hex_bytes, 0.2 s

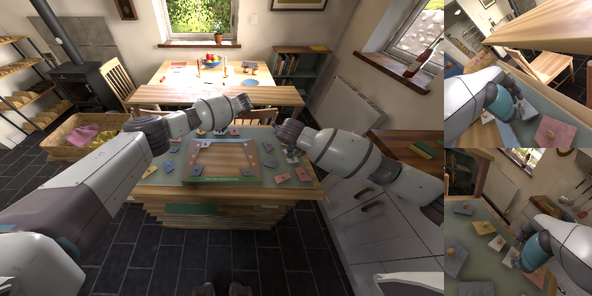R 375 595 479, 7 100 1, 93 -7 35, 26, tips 21 35 153, 34 82 154, 9 81 154. L -12 608 695, -5 100 3, 92 6 -38, 18, tips 21 -39 153, 34 -77 155, 9 -77 155. Base. Head 0 49. Camera 662, 0 75 66, 100 0 0

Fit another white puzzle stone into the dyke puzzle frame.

800800800800800800C7D8008008008008008008008008007FD811863800800800ED18027C9800800835801800841801800800800800800
